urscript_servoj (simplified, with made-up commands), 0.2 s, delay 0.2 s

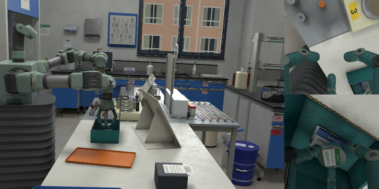R joints 96 24 -102 98 -115 96 146, 499 -83 924, 0 -1 -100, 20 98 -1, 50, tips 0 -32 146, 28 17 146, -29 17 146. L joints 114 47 -107 99 -108 106 11, 501 272 1037, 0 0 -100, 100 -8 0, 52, tips 0 34 135, 29 -17 135, -29 -17 135. Torso joints 356. Base. Camera 278 -1675 1389, 25 95 -17, 97 -25 5
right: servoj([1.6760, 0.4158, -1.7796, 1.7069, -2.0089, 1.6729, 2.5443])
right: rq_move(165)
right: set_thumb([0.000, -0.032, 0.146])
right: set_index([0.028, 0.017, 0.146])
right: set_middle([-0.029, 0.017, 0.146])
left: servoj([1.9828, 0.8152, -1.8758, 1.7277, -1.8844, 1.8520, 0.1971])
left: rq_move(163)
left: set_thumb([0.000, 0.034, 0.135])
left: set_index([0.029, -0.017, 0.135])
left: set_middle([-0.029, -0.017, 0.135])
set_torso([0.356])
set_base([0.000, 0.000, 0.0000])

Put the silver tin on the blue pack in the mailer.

right: servoj([1.6215, 0.4156, -1.7925, 1.7034, -2.0490, 1.6294, 2.5705])
right: rq_move(192)
right: set_thumb([0.000, -0.020, 0.142])
right: set_index([0.015, 0.008, 0.141])
right: set_middle([-0.014, 0.006, 0.140])
left: servoj([1.9825, 0.8158, -1.8755, 1.7274, -1.8839, 1.8515, 0.1962])
left: rq_move(162)
left: set_middle([-0.029, -0.016, 0.135])
